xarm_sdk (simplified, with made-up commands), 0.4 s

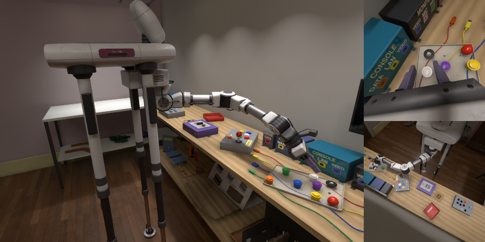R 645 -640 73, 42 -54 -73, -80 -60 0, 44. Base. Camera -168 -1051 525, 42 85 -31, 89 -45 -3
arm.set_servo_cartesian([645.1, -640.1, 73.2, -179.7, -43.3, -53.0])
arm.set_gripper_position(338)
base.move(0.0, 0.0, 0.0)

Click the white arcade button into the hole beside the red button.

arm.set_servo_cartesian([644.8, -638.8, 48.0, -179.7, -43.3, -53.0])
base.move(0.1, 0.0, 0.0)
